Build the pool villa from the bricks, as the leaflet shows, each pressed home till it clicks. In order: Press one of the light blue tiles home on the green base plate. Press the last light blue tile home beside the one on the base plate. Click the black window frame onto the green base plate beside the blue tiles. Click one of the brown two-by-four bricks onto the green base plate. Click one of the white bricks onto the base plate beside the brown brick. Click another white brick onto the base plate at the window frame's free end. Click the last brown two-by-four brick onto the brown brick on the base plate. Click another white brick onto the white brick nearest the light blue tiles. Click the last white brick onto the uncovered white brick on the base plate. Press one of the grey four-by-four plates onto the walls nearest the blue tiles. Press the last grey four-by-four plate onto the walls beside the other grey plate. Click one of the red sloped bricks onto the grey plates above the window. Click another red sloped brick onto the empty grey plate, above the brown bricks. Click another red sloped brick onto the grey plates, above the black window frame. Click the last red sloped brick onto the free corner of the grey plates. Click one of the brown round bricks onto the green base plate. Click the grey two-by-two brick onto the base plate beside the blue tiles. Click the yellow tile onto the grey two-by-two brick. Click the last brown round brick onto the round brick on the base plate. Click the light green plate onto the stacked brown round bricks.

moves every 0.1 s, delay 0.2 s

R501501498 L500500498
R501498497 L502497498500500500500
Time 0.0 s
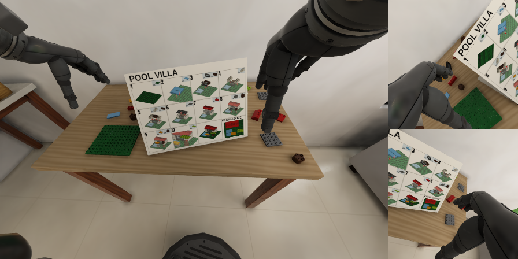C549 R529539295501600501527499596096t515488623i521606624m504606625r487607622l472604602e601504244 L425548327499600502475502403096t515512623i521394624m504394625r487393622l472396602e374548262 E516534

R501494497e485499515 L502493497e500499499
R501489497501500500500e484495515 L503487497e500494498
R500483496e483489513 L503482497e500488496
R500480496e483485512 L502479496501501500500e500484496
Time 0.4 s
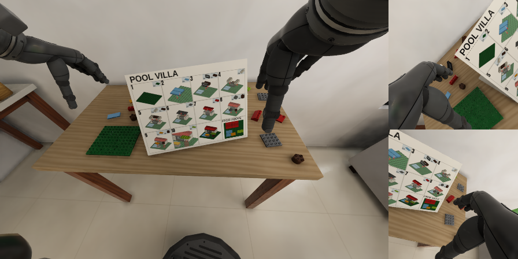C549 R529539296501600501527499596096t515488623i521606624m504606625r487607622l472604602e601506244 L425548327498600502476502403096t515512623i521394624m504394625r487393622l472396602e374549263 E516534

R501476497e482482510 L502475497e500481497
R501473498e482481509 L503471498e503481501
R501477498e482482509 L503475499e503482501
R501480498e482483509 L503479499e501484498
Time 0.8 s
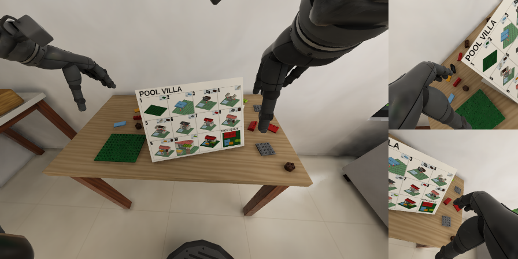C546 R531541302502600501527498596096t515488623i521606624m504606625r487607622l472604602e602511250 L427550334499600504475503403096t515512623i521394624m504394625r487393622l472396602e377553269 E516534

R502484498501500500500e483485510 L502483498e500486496
R501482498e483483510 L502481498e500485497
R501480498e482480509 L503479498500500499500e501483497
R501479498e481480509 L503477498e501482497
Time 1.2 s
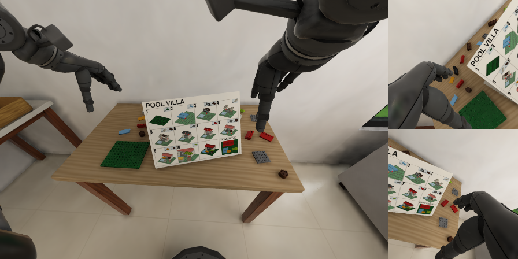C543 R533543307502600502527498596096t515488623i521606624m504606625r487607622l472604602e603514253 L429551339499600503474503403096t515512623i521394624m504394625r487393622l472396602e379555275 E516534

R502481498e481482510 L502479498e501483498
R502482499e481483511 L503480499e502485499
R501482499e481482511 L503481499e502484499
R501479498e480480511 L503479498e502483499
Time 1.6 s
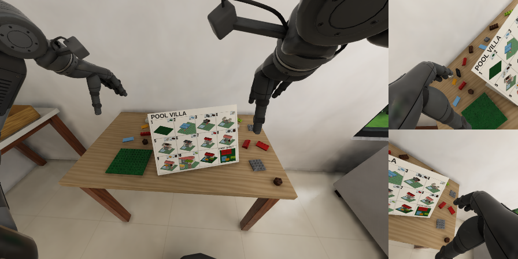C541 R535545313502600502527497596096t515488623i521606624m504606625r487607622l472604602e604516256 L431553345499600503475503403096t515512623i521394624m504394625r487393622l472396602e382556280 E516534

R501480498e481481511 L502479498e502483499
R501481498e481482512 L502480498500500500500e502484499
R501482498499500500500e481481512 L503480498e502484500
R502480499e480480512 L503479498e503483500
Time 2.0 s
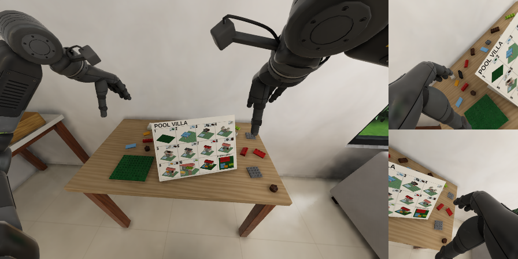C539 R536546317502600502528497596096t515488623i521606624m504606625r487607622l472604602e605518259 L433555350499600503474503403096t515512623i521394624m504394625r487393622l472396602e384558284 E516534

R502480499e481481512 L503478499e503483501
R501481498500500501500e481482513 L502479498499500500500e503485501
R501480498e481481514 L503479498e503485501
R502479498e480480514 L503479498e503484501
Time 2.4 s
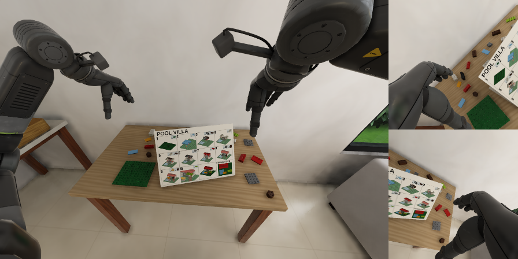C537 R538548321502600501528498596096t515488623i521606624m504606625r487607622l472604602e606520261 L434556353499600503475503403096t515512623i521394624m504394625r487393622l472396602e386560287 E516534

R502480498e480481514 L503478499e502484501
R502482498e480482515 L503480498e502486501
R501483498e480483516 L503481498e502487501
R501484498e480483516 L503483498e502488500
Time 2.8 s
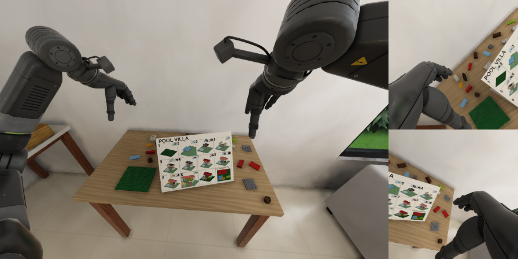C536 R539549324501600501528498596096t515488623i521606624m504606625r487607622l472604602e606521262 L435557356499600502475502403096t515512623i521394624m504394625r487393622l472396602e388561290 E516534

R501487498e481485517 L503486498e501490500
R502492498 L503491498
hold
R501500498499500500500
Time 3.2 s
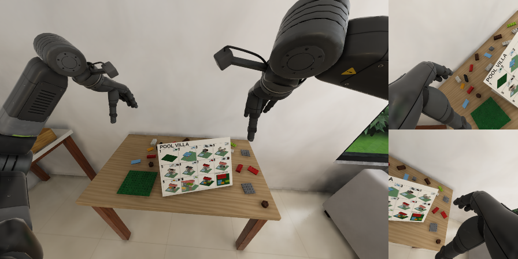C535 R539551325501600501528498596096t515488623i521606624m504606625r487607622l472604602e607523263 L436560357499600502475502403096t515512623i521394624m504394625r487393622l472396602e389564291 E516534

hold
R501499497
hold
E498502
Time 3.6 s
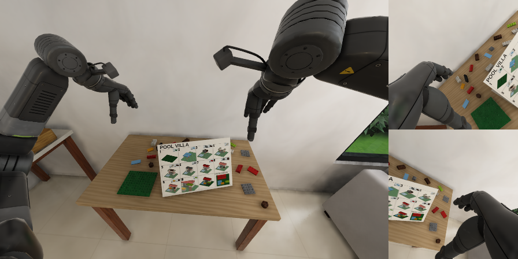C535 R539551325502600501528499596096t515488623i521606624m504606625r487607622l472604602e607522264 L436560357499600502475502403096t515512623i521394624m504394625r487393622l472396602e389563291 E516534

E483515
R501500498 E459535
E440551
E440551
E459534
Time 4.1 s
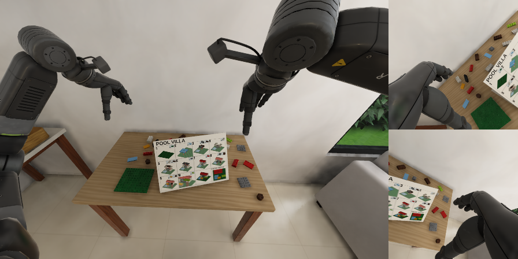C538 R533550327501600501522499598096t515488623i521606624m504606625r487607622l472604602e604521270 L428559354499600502480502402096t515512623i521394624m504394625r487393622l472396602e385562285 E512537

hold
hold
hold
hold
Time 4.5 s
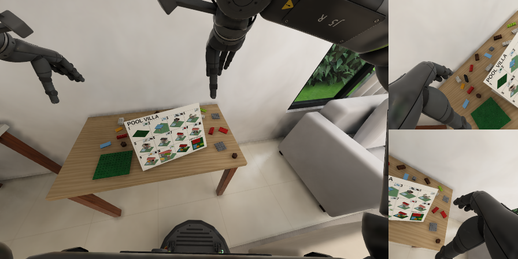C548 R512546334501600501502499600096t515488623i521606624m504606625r487607622l472604602e593517292 L404555338498600502501502400096t515512623i521394624m504394625r487393622l472396602e376558262 E500547

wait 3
Li499500500m500510500r500504501
Li497500500m500534493r500524499l501512505
Li495500500m501555471r501558481l504543504
Li495500500m502549457r502560455l507563481
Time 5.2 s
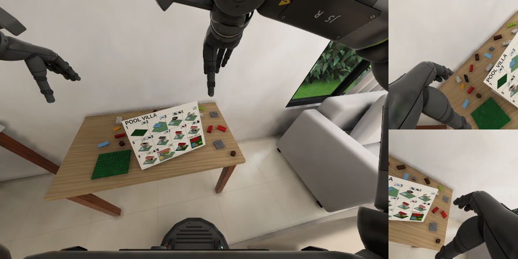C548 R511546334501600501501499600096t515488623i521606624m504606625r487607622l472604602e593517293 L403555337498600502502502400096t515512623i521394624m504400625r488396622l472396602e375558261 E500547

Lm502527461r503539449l506551456
Ll503523457
Lm500502493r501501488l500502475
Lm500501495r500501497l500499494
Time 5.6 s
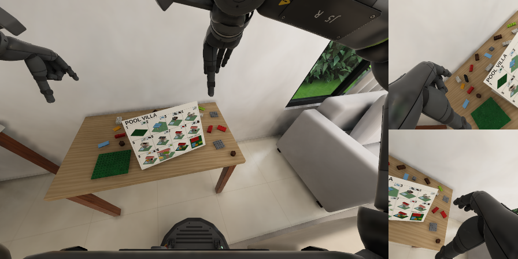C548 R511546334501600501501499600096t515488623i521606624m504606625r487607622l472604602e593517293 L403555337498600502502502400072t515512623i515395624m506455581r490460575l479463576e375558261 E500547

Lr500499496l500499496
hold
Lr500499498l501500498
hold
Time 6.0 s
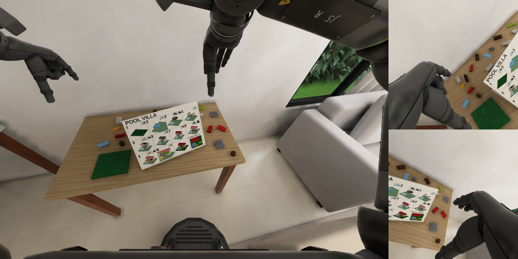C548 R511546334501600501501499600096t515488623i521606624m504606625r487607622l472604602e593517293 L403555337498600502502502400072t515512623i515395624m506457575r490460567l478461561e375558261 E500547

R501501497499500501500
R499503496498499503500
R495506493496498506500
R491509490493498510500
R487510486490498514500
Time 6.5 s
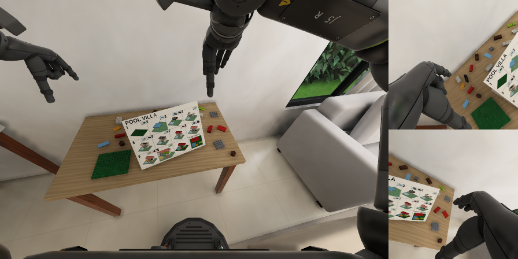C548 R510547333499600499500501600096t515488623i521606624m504606625r487607622l472604602e593518293 L403555337498600502502502400072t515512623i515395624m506457575r490460566l479461560e375558261 E500547

R484511482487497517500e485516515
R480509478483497521500e487519515
R478506474480498525500e488523515
R478502470477499527500e489528515
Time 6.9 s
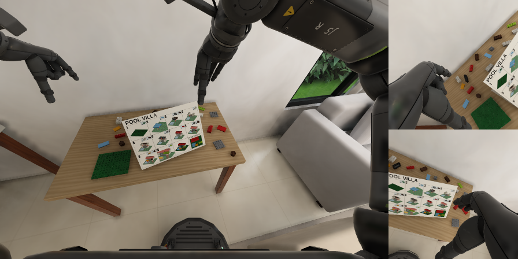C548 R503551327479596483495516599096t515488623i521606624m504606625r487607622l472604602e595524295 L403555337498600502502502400072t515512623i515395624m506457575r490460566l479461560e375558261 E500547

R478494467473500530500e491530514
R480485467469501533500e493534513
R485475468465503535500e493538512
R492466473461504535500e494540510
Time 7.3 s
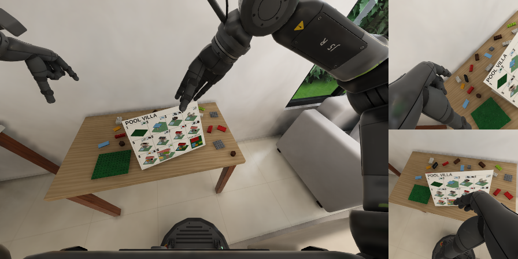C548 R491549313445569453482545587096t515488623i521606624m504606625r487607622l472604602e600534297 L403555337498600502502502400072t515512623i515395624m506457575r490460566l479461560e375558261 E500547

R500456479457505536500e496542507
R511449489453506536500e497543504
R523446501449507536500e497543501
R535446515445507536500e499543497
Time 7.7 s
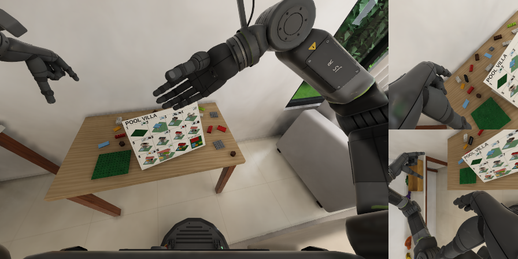C548 R487531303422502437457571556096t515488623i521606624m504606625r487607622l472604602e606550296 L403555337498600502502502400072t515512623i515395624m506457575r490460566l479461560e375558261 E500547

R547452529443506536500e499543494
R558462541442506535500e500541491
R568475551440505534500e502539487
R574492557439503534500e501536485
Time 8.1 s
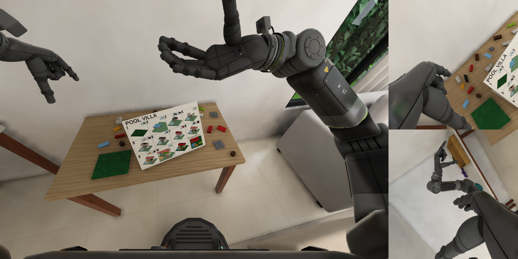C548 R502507313437426476423564504096t515488623i521606624m504606625r487607622l472604602e613568289 L403555337498600502502502400072t515512623i515395624m506457575r490460566l479461560e375558261 E500547

R578511560437502534500
R577531558438502533500
R575548552439502533500
R570564542440501533500
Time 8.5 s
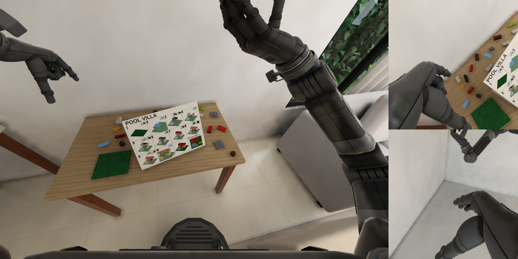C548 R532505340476419554404510473096t515488623i521606624m504606625r487607622l472604602e621583276 L402555337498600502502502400072t515512623i515395624m506457575r490460566l479461560e375558261 E500547

R563573530442501532500e502517480
R555574518444500532500e501514484
R546567506449499533500e497513490
R539560496453499534500e495514494
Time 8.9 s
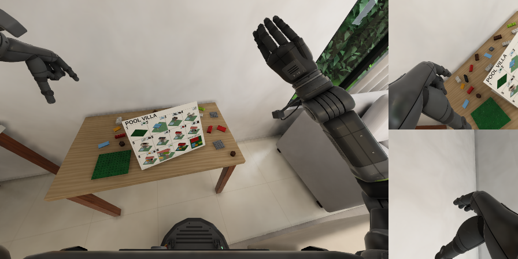C548 R559534358501484599414450493096t515488623i521606624m504606625r487607622l472604602e628591259 L402555337498600502502502400072t515512623i515395624m506457575r490460566l479461560e375558261 E500547

R533556487455500534500e493514497
R530556479456501530500e492516498
R529556473459504522500e491515499
R530555470462507512500e493512501
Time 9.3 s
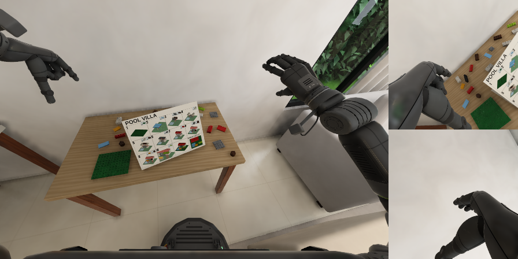C548 R572560356490549587445425536096t515488623i521606624m504606625r487607622l472604602e632592246 L402555337498600502502502400072t515512623i515395624m506457575r490460566l479461560e375558261 E500547

R531550468467508504500e496506504
R530545467471508499500e500500505
R528537466474508498500e503494506
R526528466477507497500e505489508
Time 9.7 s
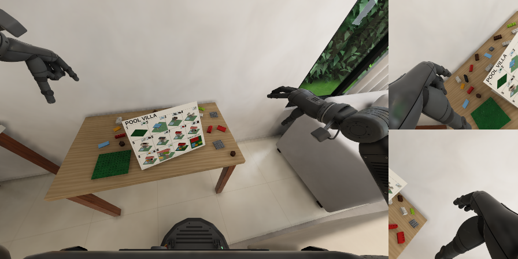C548 R582582343487584553461447575096t515488623i521606624m504606625r487607622l472604602e632595236 L402555337498600502502502400072t515512623i515395624m506457575r490460566l479461560e375558261 E500547

R524523467479507497500e506486509
R521518470482506497500e507483511
R518513473485505497500
R515509476488504498500
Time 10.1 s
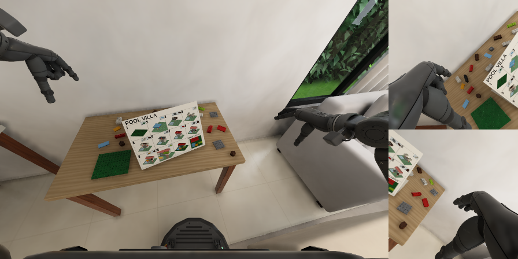C548 R591594329495597523468476592096t515488623i521606624m504606625r487607622l472604602e633594231 L402555337498600502501502400072t515512623i515395624m506457575r490460566l479461560e375558261 E500547

R512506479490504498500
R510503484493503498500
R508501488495501499500
R505499492498500500500
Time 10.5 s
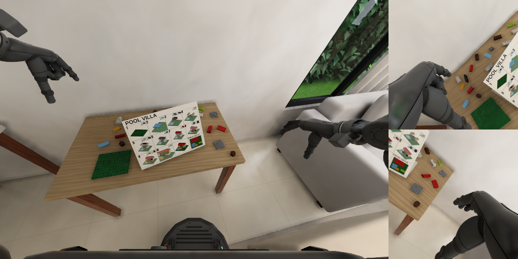C548 R596600320499600505474495596096t515488623i521606624m504606625r487607622l472604602e634592228 L402555337498600502502502400072t515512623i515395624m506457575r490460566l479461560e375558261 E500547

R503498496500500500500
hold
R502499498
hold
